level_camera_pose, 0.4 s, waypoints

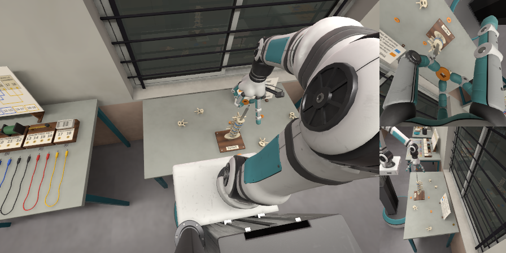R 242 555 421, 2 100 0, -100 2 -3, 29, tips 0 -22 133, 102 -33 139, 14 18 132, -14 18 132, -93 -30 143. Base. Camera 981, 0 88 48, 100 0 0
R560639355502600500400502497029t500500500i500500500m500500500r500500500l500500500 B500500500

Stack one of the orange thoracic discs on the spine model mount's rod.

R567638358500600500402500482015t500503499i500501500m498498499r501498499l499500500
